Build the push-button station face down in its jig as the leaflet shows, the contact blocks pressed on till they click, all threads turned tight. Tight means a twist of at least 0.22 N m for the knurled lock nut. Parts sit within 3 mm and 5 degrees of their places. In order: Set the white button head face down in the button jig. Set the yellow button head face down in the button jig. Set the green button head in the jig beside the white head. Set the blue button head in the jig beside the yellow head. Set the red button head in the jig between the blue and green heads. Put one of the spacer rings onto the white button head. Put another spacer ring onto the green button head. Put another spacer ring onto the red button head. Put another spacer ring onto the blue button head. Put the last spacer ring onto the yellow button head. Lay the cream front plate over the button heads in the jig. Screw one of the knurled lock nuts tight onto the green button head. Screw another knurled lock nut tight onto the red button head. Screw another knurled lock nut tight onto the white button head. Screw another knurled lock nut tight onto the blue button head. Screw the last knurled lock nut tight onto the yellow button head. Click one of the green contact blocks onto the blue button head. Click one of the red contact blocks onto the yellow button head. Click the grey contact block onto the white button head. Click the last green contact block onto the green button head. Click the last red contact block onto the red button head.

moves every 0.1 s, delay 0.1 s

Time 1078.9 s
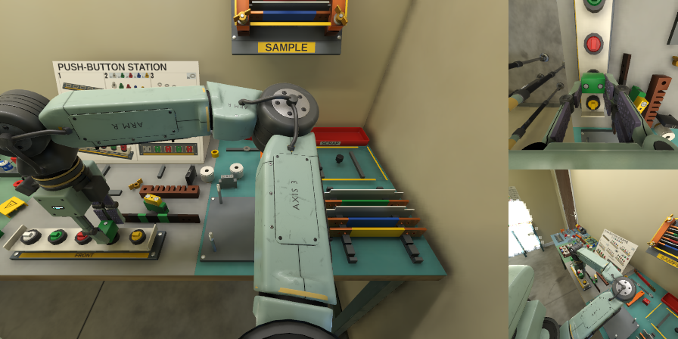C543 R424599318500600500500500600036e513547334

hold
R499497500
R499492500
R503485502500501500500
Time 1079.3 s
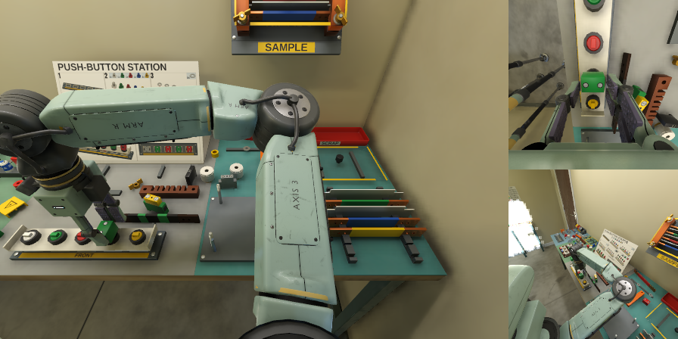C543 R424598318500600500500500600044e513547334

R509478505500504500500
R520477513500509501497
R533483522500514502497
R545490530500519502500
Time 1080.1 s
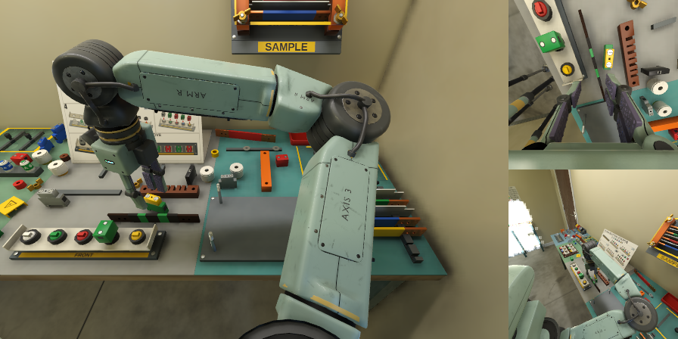C543 R448587333496600501534500594041e539545327

R552500534501522501500
R552500535501522501500
R552500535502523501500
R553500535502523501500
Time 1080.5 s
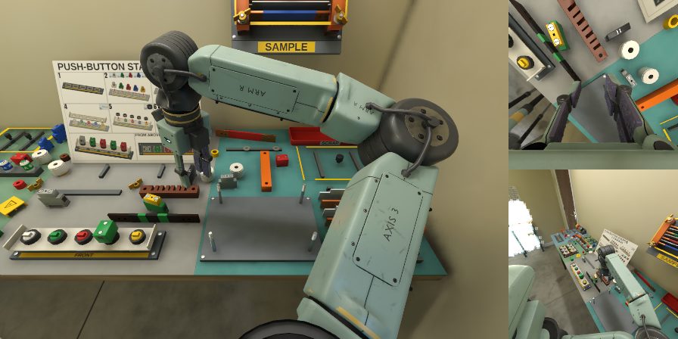C543 R470588347495600504562500579041e557547318

R553499535502523501500
R553500535502522501500
R552500534502522501500
R552500534502522500500
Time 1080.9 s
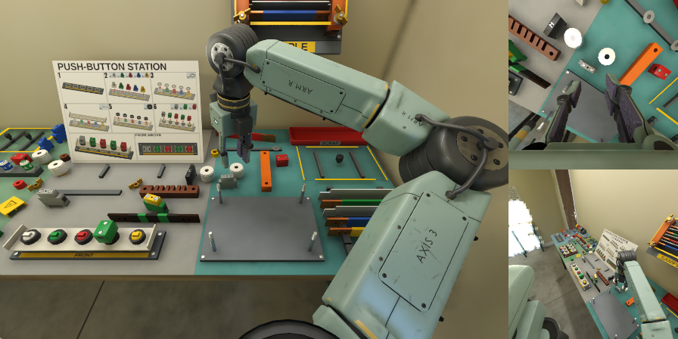C543 R492587361494600508584501554041e568548308

R552500534502522500500e512503488
R548502532502521500500e509503491
R543503529502519500500e507504494
R532503522502514499500
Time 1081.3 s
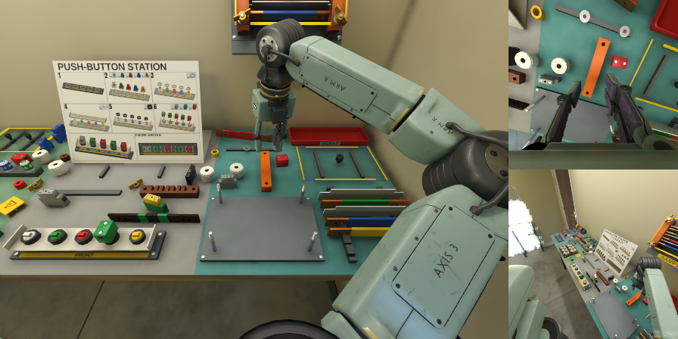C543 R513588375496599511597501526041e574550303

R522503515502509499500
R512502508501505500500
R505501504501503500500
R502500502
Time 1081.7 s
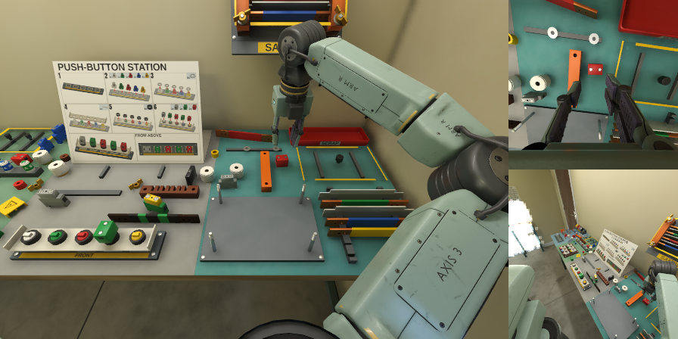C543 R523589381498599513599500511041e575551302

hold
hold
hold
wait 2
R500505501500500500497
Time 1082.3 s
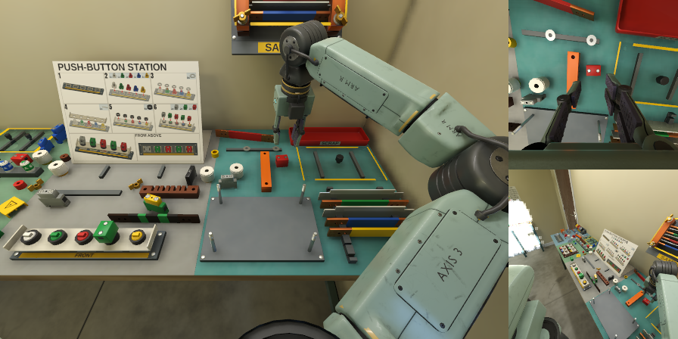C543 R524589382498599514599500510041e575551301

R500510503
R499519505
R499525507
R499529506
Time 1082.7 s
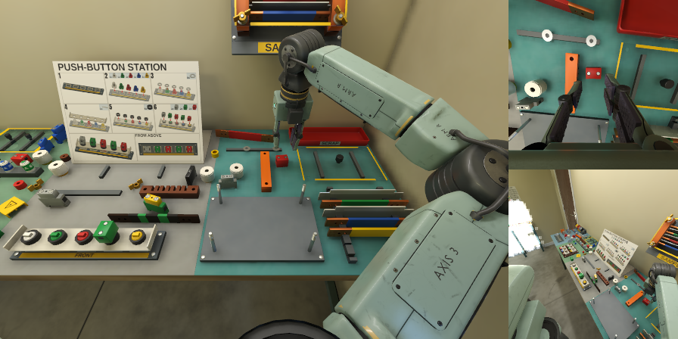C543 R524593383498599514599500510038e575552302

R500527505
R500521503
R499514502
R499507501
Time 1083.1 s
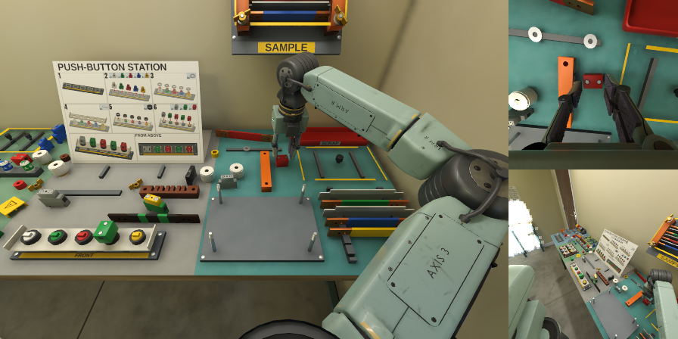C543 R524604385498599514599500510038e576557303

R500503500
hold
hold
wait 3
R500503501
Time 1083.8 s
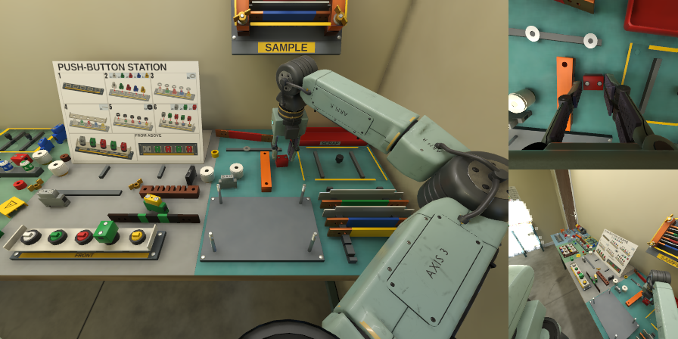C543 R524606385498599514599500510038e576558304

R500506501
R500509501
R500509501
R500508501
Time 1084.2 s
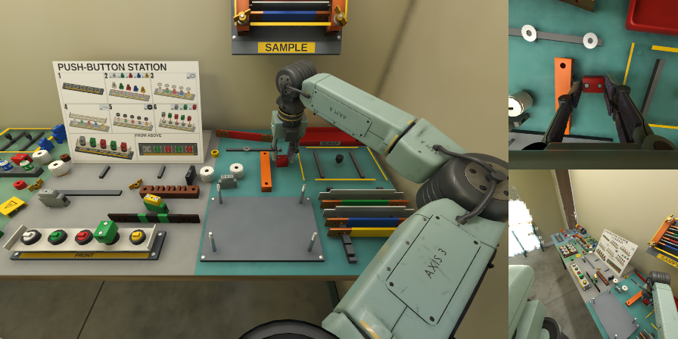C543 R524608386498599514599500510038e576559304

R500507501
hold
hold
R500500500
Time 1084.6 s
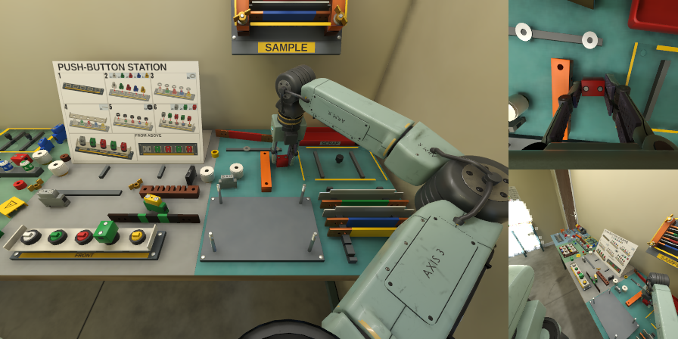C543 R524610386498599514599500510038e576561304

hold
R500500500500500500489
R500501500
hold
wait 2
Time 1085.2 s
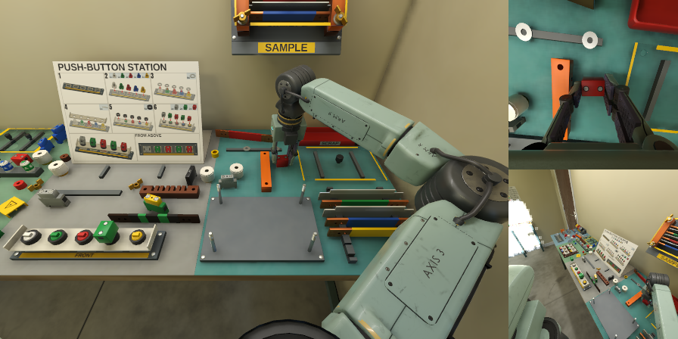C543 R524611386498599514599500510035e576561304

hold
R500496501
R500488501
R500474500
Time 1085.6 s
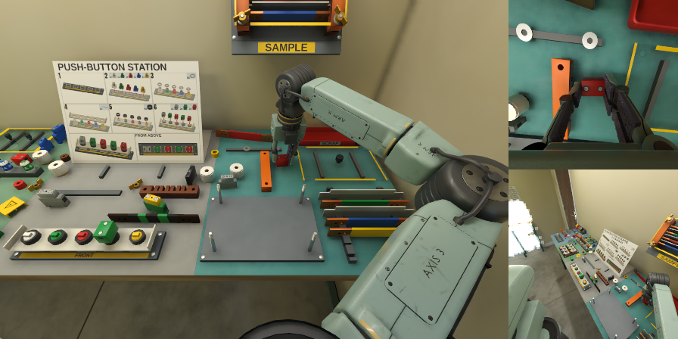C543 R524610386498599514599500510035e576560304

R499462499
R496456497500499500500
R491455493500496500500
R479463483500489500500
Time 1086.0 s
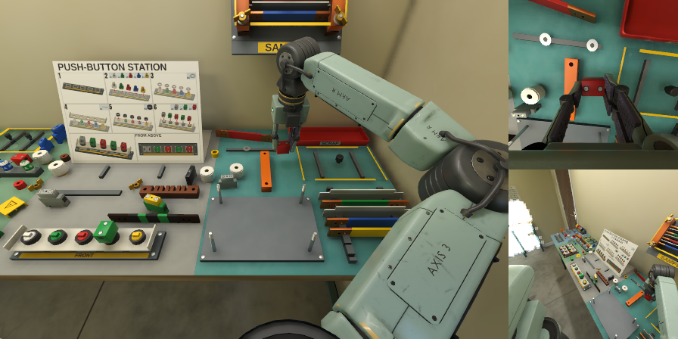C543 R523595385498599514599500511035e574554304

R466473472500483500500
R456485465499478500500
R453494462499477500500e496501505
R450499460499475500500e494503508
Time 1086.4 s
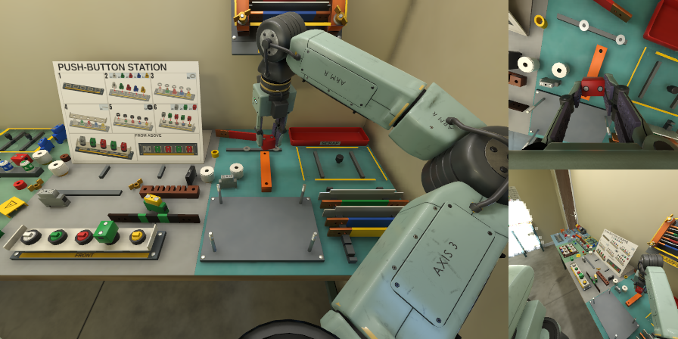C543 R511585376496599514595500531035e573548303

R450500459500475500500e492503510
R451500460499476501500
R450500460499476501500
R452501461499476500500
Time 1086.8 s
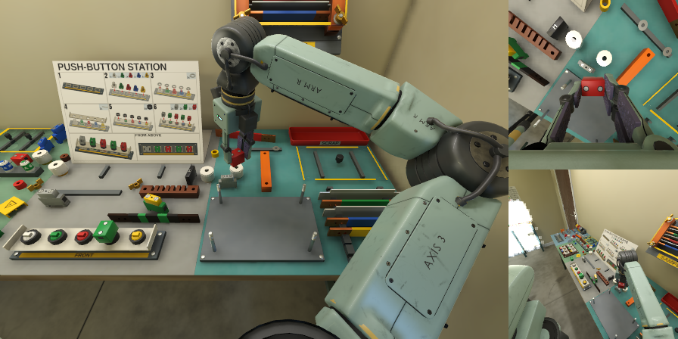C543 R488584358491599511576499565035e569549307

R452501461500475500500
R450500459499475501500
R451500461499476501500
R451500460499476501500
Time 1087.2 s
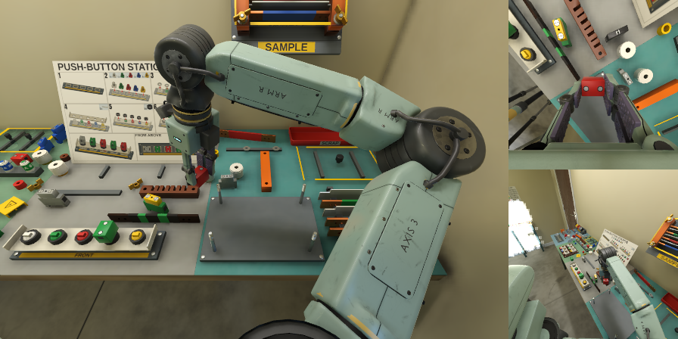C543 R470584344489599508553499585035e561548315

R452501461500476500500e462500524
R452504460500476500500
R454509463500477501500
R463517470499482501500
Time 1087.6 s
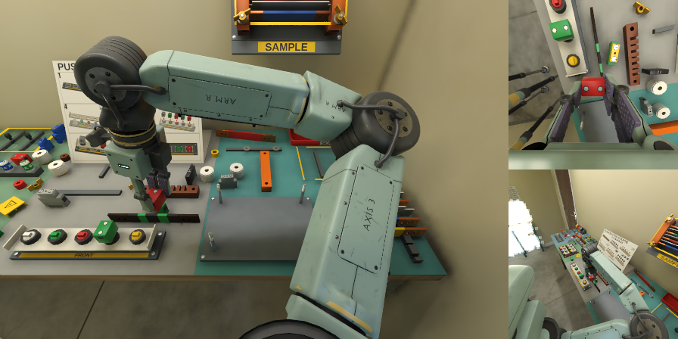C543 R448585325487599503517499599035e546547325

R473523478499487501500
R485523488499492501500
R495517496
R500510500500500500500
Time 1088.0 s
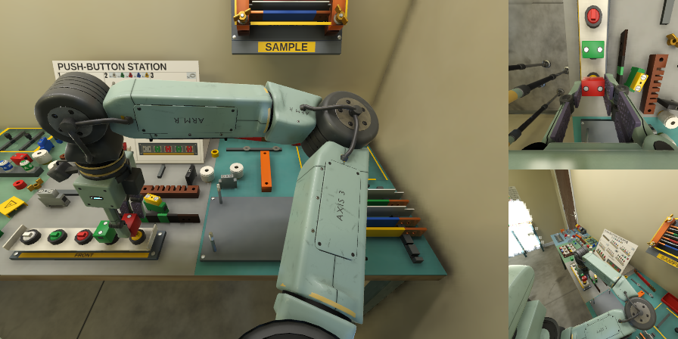C543 R438593318486599500500500600035e535549330

R500505500
hold
hold
R501500501
hold
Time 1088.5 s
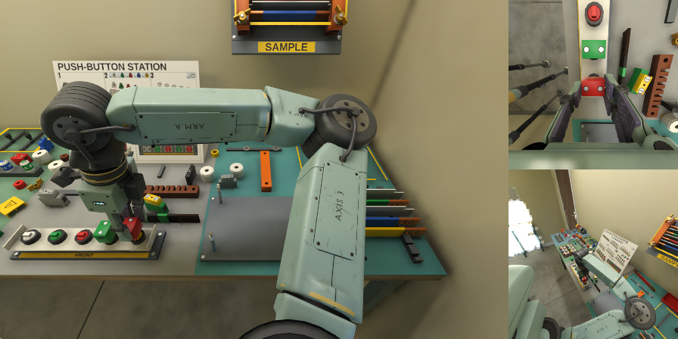C543 R438596318486599500500500600035e534550330

hold
hold
R500503500
R500506501
R500508501
